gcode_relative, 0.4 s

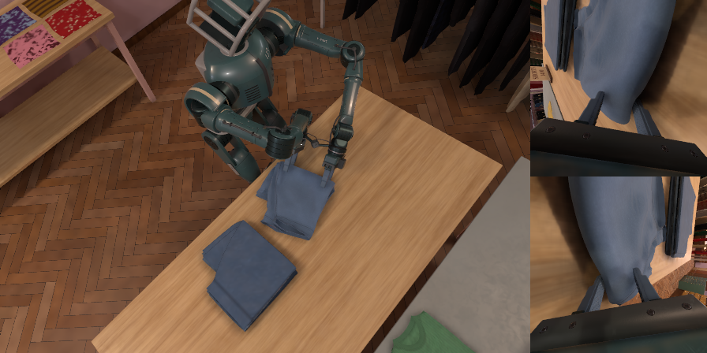R 309 -138 836, 7 -70 -71, 7 -70 71, 50. L 471 -127 837, 6 -71 -70, -6 70 -71, 50. Base. Camera 789 -730 2135, -36 34 -87, 82 55 -12

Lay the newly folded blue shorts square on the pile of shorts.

T1 G91 G1 X0.4 Y-0.7 Z-3.3 A0.0 B0.0 C0.0 S40.4
T2 G91 G1 X0.4 Y-1.1 Z-3.7 A0.0 B0.0 C0.0 S39.4
